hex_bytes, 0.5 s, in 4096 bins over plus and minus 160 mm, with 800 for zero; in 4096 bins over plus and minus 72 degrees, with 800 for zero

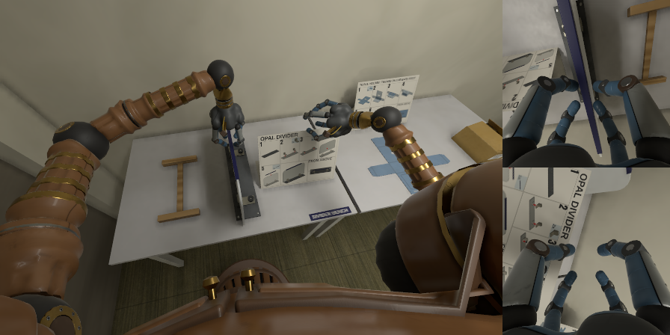R 271 570 622, -54 57 62, 27 -58 77, 65, tips 0 -42 179, 42 0 178, 0 42 179, -42 0 179. L -90 599 539, 1 100 -1, -71 0 -71, 42, tips 0 31 178, 33 -1 178, 0 -31 178, -32 1 178. Base. Head -11 56. Camera 922, 0 84 55, 100 0 0

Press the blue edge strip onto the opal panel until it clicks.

800800800800800800AB18008008008008008008008008008008008007FA80C7828008008009B48008EA8018D07FC8067FC7177FD7227F77FE800800800800800
